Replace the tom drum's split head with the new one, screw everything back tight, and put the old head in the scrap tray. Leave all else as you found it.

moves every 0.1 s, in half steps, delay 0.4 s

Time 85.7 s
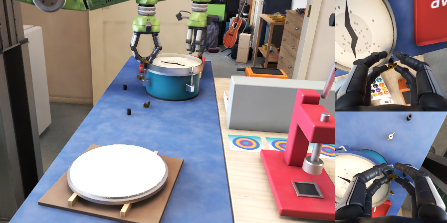C524 R482580543499600500404499471015t518484647i518515646m482516647r482484647e407529527 L529580581500600500527500596016t519515647i518484647m482483647r482516647e454525602

R481484505500618500500 L512480514500620500500r500501500
R484486507500618500500 L515482509500620500500
R486492512500620500500 L515492507500620500500
R489494514502620501500e502512504 L515492502501620498500e517490499
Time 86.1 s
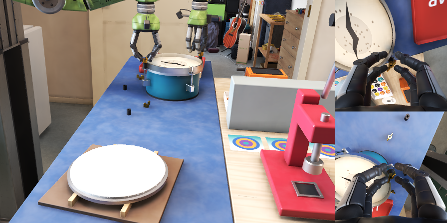C524 R481577542500600500400500498015t518484647i518515646m482516647r482485646e406530527 L529578582500600500551500586016t519515647i518484647m482484647r482515647e454524602

R490496517502620501500e504502505 L515494498501618498500
R493496519502618501500e506498506 L513496494500618500500e520478494
R499496518500618500500e509496505 L511494490498620499500
R501500517500620500500e510500506 L507500488498620499500
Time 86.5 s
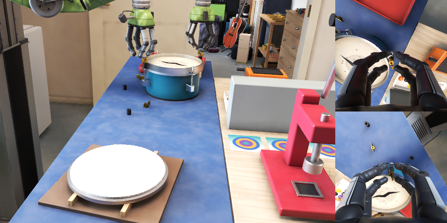C524 R477575544501600500435501576015t518484647i518515646m482516647r482484646e404533527 L532575584499600500599501513016t519515647i518484647m482484647r482516647e457516603

R507498516500620500500e516502508 L507498485499618497500
R508500514500620500500e519504507 L503500483501620498500
R513502510500618500500e519504507 L499500483500620500500
R512508507501610498500e517508503 L496504484498610499500
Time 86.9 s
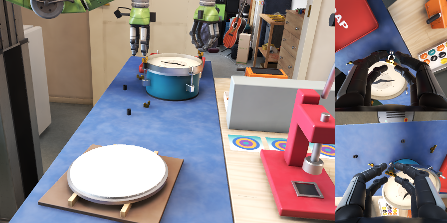C524 R476574548500600500519500598015t518484647i518515646m482516647r482484646e405534528 L536574583499600500572501431016t519515647i518484647m482484647r482516647e461512602

R507520504501570498500e511520502 L495520490498570499500e502492497
R499530502501518498500 L494532499500518500500
R492522498500454500500 L498522508500454500500
R484508495500406500500 L500504516501406498500
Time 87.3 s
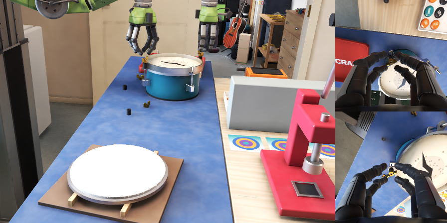C524 R479575551500600499588501547015t518484647i518515646m482516647r482484646e408534530 L537574579499600500492500400016t519515647i518484647m482484647r482516647e463506600

R482500491500384500500 L495498520501384498500
R483498485500380500500r500501500 L489498519500380500500
R489498484500382500500 L487498518500380500500
R492498483500382500500 L484498514500380500500
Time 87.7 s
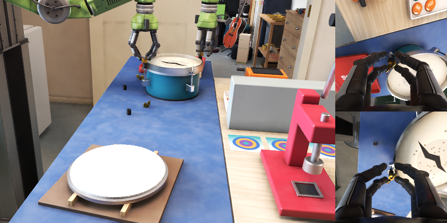C524 R479580551500600500595500532015t518484647i518515646m482516647r482484646e408537530 L537580578499600500476500403016t519515647i518484647m482484647r482516647e463506599

R497498482500380500500r500501500 L482498510500380500500r500499500
R500500481500380500500 L479498508500380500500
R503500483500380500500r500502500 L479498504500380500500
R508498486500380500500e510492499 L479498499502382501500r500498500e496510500
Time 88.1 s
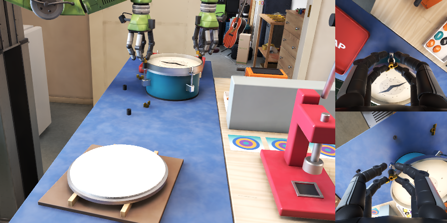C524 R477580549500600500536500593015t518484647i518515646m482516647r482484646e404534528 L536579582500600500559500419016t519515647i518484647m482484647r482517647e461512602

R512498488498380499500 L480500497501382503500r500498499
R513500489498382499500 L481500493500380500500
R515500495500380500500 L483498490500380500500r500498499
R514498499500380500500e521506504 L484498488500380500500e499504497
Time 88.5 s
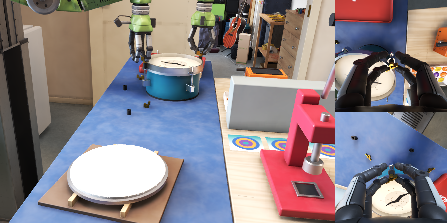C524 R477580545500600500450500587015t518484647i518515646m482516647r482484647e403530527 L533579584500600500600500496016t519515647i518484647m482484647r482517647e457520603

R514498504498380499500 L489498487500380500500r500497499
R513498506500396500500 L492498486500398500500
R499492502500480500500m500498499 L497492498499480502500
R485486498501568498500e494518499 L500486512499568502500
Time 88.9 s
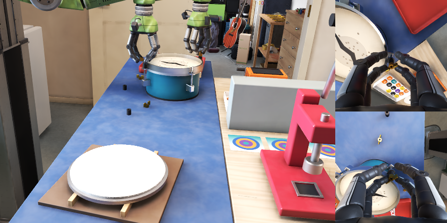C524 R480580542500600500401500515015t518484647i518515646m482516647r482484647e405527527 L529579582500600500566500575016t519515647i518484647m482484647r482517647e455524603

R479482499499610497500 L501480517500610500500
R478482501500620500500m500500501r500500499 L504480516500620500500r500501501
R481484505500620500500m500501501r500499500 L511482513500620500500
R484486507500620500500r500499500e499508502 L515484509500620500500
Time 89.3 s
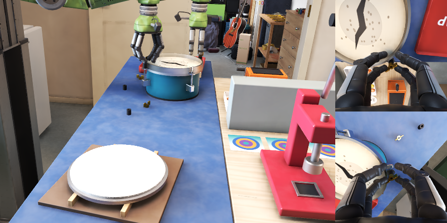C524 R483579543499600500409499458015t518484647i518515646m482516647r482484647e408527527 L528579580500600500513500599016t519515647i518484647m482484647r482515646e454524602

R486490512499618502500 L515490507500620500500
R486494515501618503500 L517492503498618499500
R490496517502620501500 L514496499498618499500
R494498517500620500500e504496505 L514494492499620497500e518492494
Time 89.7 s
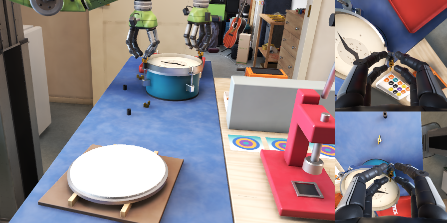C524 R479575543501600500409501541015t518484647i518515646m482515647r482485646e405532527 L530575583500600500584500555016t519515647i518484647m482484647r482515647e456520603

R499498518500618500500e504486505 L512498488499620497500e517494492
R501498517500618500500e510490506 L508498486500620500500e515478490
R507498516500618500500e513500506 L507496485500618500500
R511500513500620500500e517504506 L502498485498618499500
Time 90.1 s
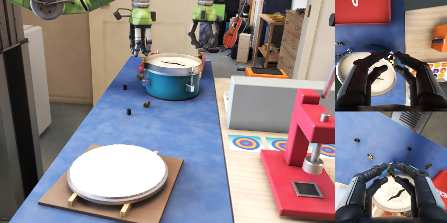C524 R476574546500600500475500597015t518484647i518515646m482515647r482484646e405535528 L534574584499600500595501469016t519515647i518484647m482484647r482515647e459512603

R513502510501620498500e517506506 L498502485498618499500
R513506510501610498500e516510505 L495506485499610497500
R506520506501570498500 L495520490498570499500
R500532500 L495530497500526500500
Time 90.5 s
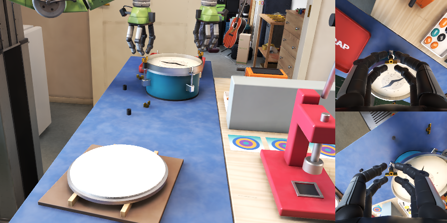C524 R477574550500600500559501581015t518484647i518515646m482515647r482484646e406533529 L537574581499600500535501406016t519515647i518484647m482484647r482515647e462509601

R498522499500504500500 L496520500
R497508501 L496506500
hold
hold
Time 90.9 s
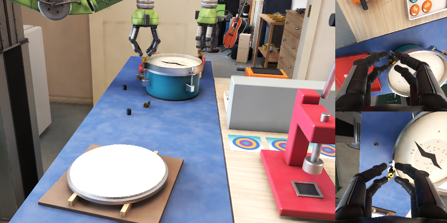C524 R480576552500600500598500519015t518484647i518515646m482515647r482484646e409536530 L537577578500600500463500407016t519515647i518484647m482484647r482515647e463506599

R490498497501450498500 L498498511498450499500
R483500494501400498500 L497500520498400499500
R480500490500382500500 L494500522500382500500
R484498488498380499500 L491498518500380500500
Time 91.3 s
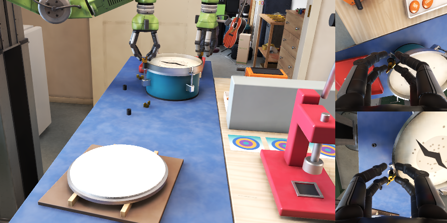C524 R480580551500600500599500517015t518484647i518515646m482515647r482484646e409538530 L537580578500600500461500408016t519515647i518484647m482484647r482515647e463507599

R489498484498380499500 L490498517500380500500
R492498483500382500500 L486498515500380500500r500500499
R497498482500382500500 L481498512500382500500
R501500482498380499500m500499499r500501500 L480498509500382500500
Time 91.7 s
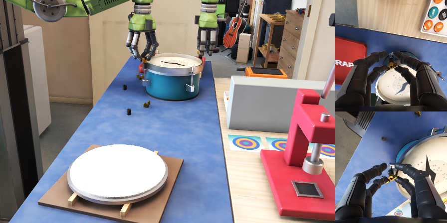C524 R478580550500600500573500569015t518484647i518515646m482516647r482484647e405536529 L537579581500600499519499402016t519515647i518484647m482484647r482516647e462511601

R503498483498380499500e504488498 L480498506499380502500
R507498485498380499500e510496499 L480498502499380502500r500499500e497512501
R511500490498382499500e514498499 L480498497502382501500r500498500e489514498
R512498491498382499500e516494500 L481498493502382501500e495508497
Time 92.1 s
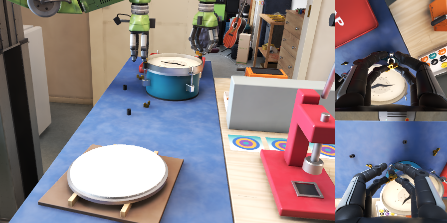C524 R476580546501600501492499600015t518484647i518515646m482516647r482484647e402532527 L535579584501600499588499453016t519515647i518484647m482484647r482516647e459518603

R515498495498380499500 L483500490499380502500m500501500
R514498499498380499500e520494503 L486498489499380502500r500498499e498502496
R514498504498380499500 L488500486500380500500
R513498506500396500500r500502500 L492498486500396500500
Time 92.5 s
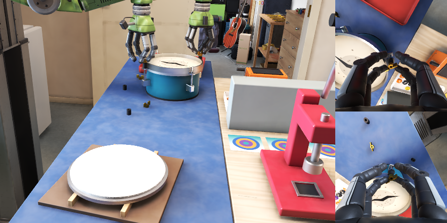C524 R478580543501600500417500556015t518484647i518515646m482516647r482484647e403530527 L531579584501600500592499539016t519515647i518484647m482484647r482517647e456523603

R501492503500480500500m500499500r500502499e508502502 L497492498500480500500m500502499
R487486499500568500500e502508501 L500486512500570500500r500499500e507498504
R479482499500610500500r500502499e489518498 L503482518500612500500m500502499e508490507
R478482501500620500500r500500501e489512498 L506480518500618500500r500501501e511480509
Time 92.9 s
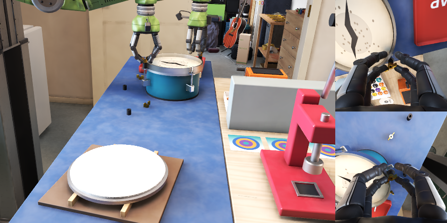C524 R482579543500600500404500471015t518484647i518515646m482516646r482483647e407528527 L529579581501600500527500596016t519515647i518484647m482483647r482516646e454525602

R479484504500620500500r500499500 L509482512500618500500m500500501e513474506
R481486507500618500500r500499500 L513484510500620500500m500499500e517470503
R486490512500618500500m500501500 L516488505500620500500e518470501
R489492514502620501500 L516492500500620500500
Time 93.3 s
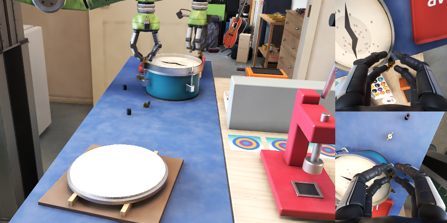C524 R481577543500600500400500497015t518484647i518515646m482515646r482485646e406530527 L529577582501600500552500586016t519515647i518484647m482485646r482515646e454525603

R492496516502620501500e506508506 L517494499501620498500
R494498517502620501500e507500504 L515496495499620497500
R496500518502620501500e508498507 L511498490499620497500e507482497
R500500519502618501500e510500506 L507498488501618498500e513480489
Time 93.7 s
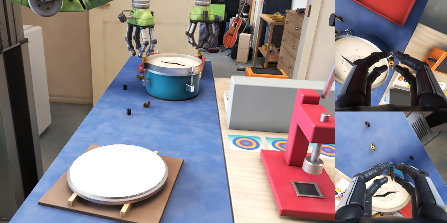C524 R477574544501600500435501576015t518484647i518515646m482515646r482484646e404533527 L532574584500600499599500514016t519515647i518484647m482484646r482516647e457519603

R506498518500618500500e515502507 L505496484501618498500e513470489
R511498513500618500500e519502507 L503498483500618500500
R513502510502620501500e517500506 L498504485500618500500e509482494
R512506507501612498500e516508505 L495506485498610499500e502488492
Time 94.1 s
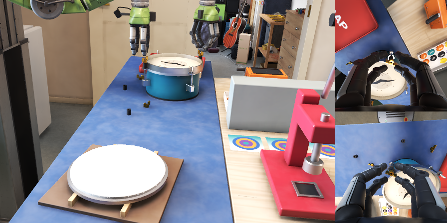C524 R476574548501600500519500598015t518484647i518515646m482516646r482484646e404534528 L536574583500600500572500431016t519515647i518484647m482484646r482516647e460513602

R507520504501570498500e510518503 L495520490498570499500e503492495
R499532502501516498500 L497530498499518497500
R490522497500454500500 L498520508500454500500
R483506494500406500500 L498506515500406500500
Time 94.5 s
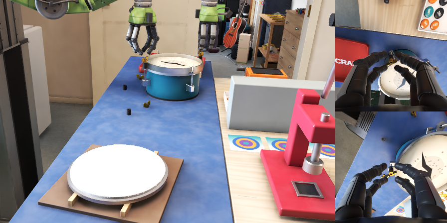C524 R479574551500600500588500547015t518484647i518515646m482516646r482484646e408534530 L537574580500600500492500400016t519515647i518484647m482484646r482516647e463507600

R482500491500384500500 L496498518500384500500
R485500486498382499500m500499500 L490500520500380500500
R489500484500382500500 L487498518500380500500m500501500r500499499
R492500483500380500500 L483498516500382500500
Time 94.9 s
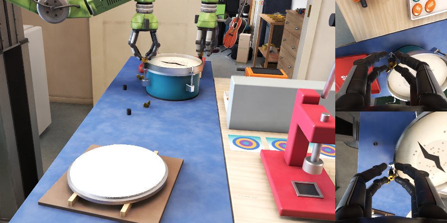C524 R479579551500600500595500532015t518484647i518515646m482516646r482484646e408537530 L537579579500600500476500403016t519515647i518484647m482484646r482516647e463508600

R496498484498380499500 L483498513500382500500
R500498484498380499500 L481498507500380500500
R505498484500380500500r500501500e507488497 L481498505500380500500m500501501
R508498484500380500500r500502500e511496497 L478498501500380500500r500498500e495516501
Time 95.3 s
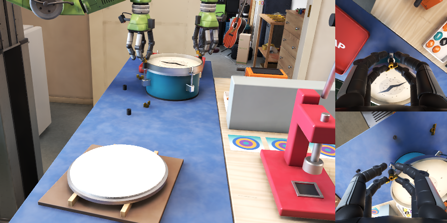C524 R476579548500600500536500593015t518484647i518515646m482516647r482484646e403534528 L536579582500600499560500420016t519515647i518484647m482484646r482517647e461513602

R512498488498382499500m500499500e514498499 L480498497499382502500r500497499e490514501
R514498492498382499500 L483498494499382502500e492516498
R514500497498380499500e518496501 L483500490499380502500m500502499e499508497
R514498499498380499500 L484498488499380502500
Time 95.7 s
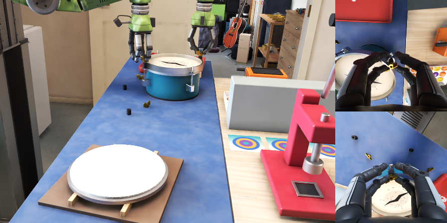C524 R477579545500600501449500586015t518484647i518515646m482516647r482483647e402530527 L533579584501600500600499496016t519515647i518484647m482484647r482517647e457521603

R514498504498380499500e518498504 L488498486500380500500e499500497
R513498506500396500500e517490503 L492498486500396500500m500502499
R501494503501478498500e504494500 L497492498500480500500r500498500
R485488498501568498500m500498500e497498498 L500486512500570500500m500502499e510500503
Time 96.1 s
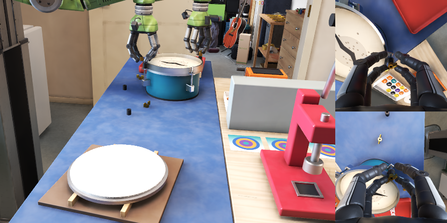C524 R480579542500600500401500515015t518484647i518515646m482516647r482484647e405529527 L530579583501600499566500575016t519515647i518484647m482484648r482516646e455524603

R478482498500612500500m500498500e489514498 L503482518500610500500r500499500e512498507
R478482501500620500500m500500499e493518500 L504482516500618500500m500500499r500501500e512484507
R482480506500620500500m500501500r500499500e497514501 L511480513500620500500m500499500e513470506
R481486507499620502500 L513486510502620501500e517470503
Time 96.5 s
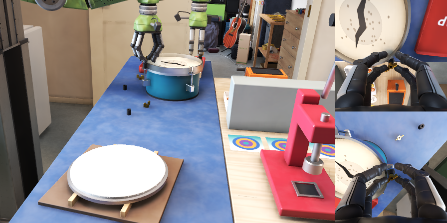C524 R483579543500600500410500457015t518484647i518515646m482516647r482484647e407527527 L528579580501600500513500599016t519515647i518484647m482484647r482515646e454524602

R485490510499618502500 L516488505501620498500
R489494514502618501500 L515492502501620498500
R491496518502620501500e506512506 L514494499501620498500r500501500
R493498519502620501500e506502506 L515496495500618500500
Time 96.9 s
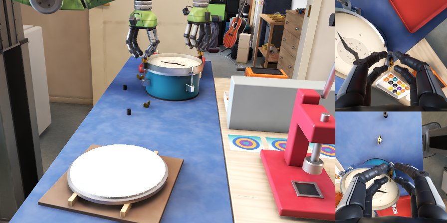C524 R479575543501600500409501541015t518484647i518515646m482515646r482485647e405530527 L530575584500600499583500555016t519515647i518484647m482485646r482515646e455522603

R497498517500618500500e509498505 L512496491500618500500
R501500517500618500500e510498506 L508498486499620497500e514478492
R507500516502618501500e515498507 L506498483499620497500
R510498515503620499500e517502506 L502500485500618500500
